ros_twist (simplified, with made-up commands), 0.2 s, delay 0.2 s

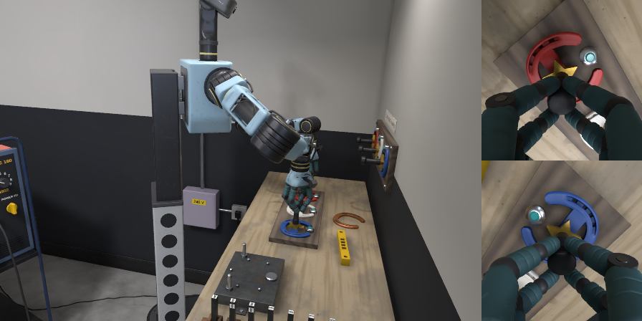R 312 -258 105, 1 0 -100, -99 -16 -1, 3, tips 19 -9 132, 19 10 132, -19 10 131, -19 -10 131. L 462 2 105, 0 0 -100, 39 -92 0, 2, tips 19 8 131, 19 -10 131, -19 -10 131, -19 11 131. Base. Camera -154 -1258 609, 24 92 -30, 97 -25 3

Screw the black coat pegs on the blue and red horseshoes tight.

right_twist: {linear: {x: -0.001, y: 0.000, z: -0.003}, angular: {x: 0.02, y: -0.02, z: -1.43}}
right_gripper: {position: 0.000}
right_thumb: {thumb_x: 0.001, thumb_y: 0.059, thumb_z: -0.044}
right_index: {index_x: 0.000, index_y: -0.086, index_z: -0.069}
right_middle: {middle_x: 0.000, middle_y: -0.090, middle_z: -0.071}
right_ring: {ring_x: 0.000, ring_y: 0.095, ring_z: -0.072}
left_twist: {linear: {x: 0.001, y: -0.001, z: 0.003}, angular: {x: 0.00, y: 0.00, z: -1.51}}
left_gripper: {position: 0.000}
left_thumb: {thumb_x: 0.001, thumb_y: -0.012, thumb_z: -0.007}
left_index: {index_x: 0.000, index_y: 0.017, index_z: -0.011}
left_middle: {middle_x: 0.000, middle_y: 0.040, middle_z: -0.009}
left_ring: {ring_x: 0.000, ring_y: -0.010, ring_z: -0.008}
cmd_vel: {linear: {x: 0.000, y: 0.000}, angular: {z: 0.00}}
